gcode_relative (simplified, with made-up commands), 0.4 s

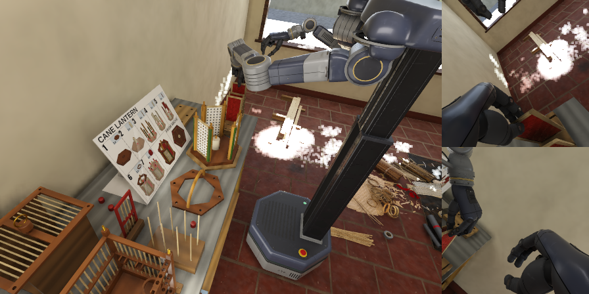R 418 -352 337, 35 7 -93, 91 19 36, 19, tips 15 30 124, 24 64 126, 7 64 125, -10 40 66, -22 39 59. L 506 -175 215, 0 0 -100, -1 100 0, 0, tips 15 -39 125, 24 -53 126, 6 -54 126, -10 -42 56, -22 -42 51. Base. Camera 307 938 735, 17 -74 -65, -95 -30 9

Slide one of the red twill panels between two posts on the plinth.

T1 G91 G1 X0.0 Y0.0 Z0.0 A0.0 B0.0 C0.0 S19.2
T2 G91 G1 X0.2 Y1.9 Z102.4 A0.0 B-0.1 C3.8 S0.0
